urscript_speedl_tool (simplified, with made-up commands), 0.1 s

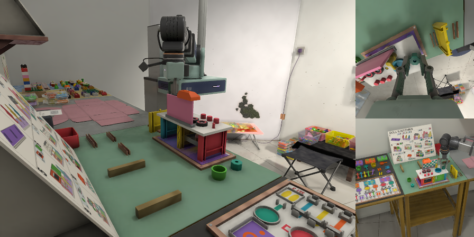R -13 153 682, 0 100 0, -21 0 98, 24. Camera 269, 0 28 96, 100 -1 0

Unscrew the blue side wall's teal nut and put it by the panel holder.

speedl(in_tool([0.000, 0.000, 0.000, 0.00, 0.00, -2.07]), a=5)
rq_move(206)
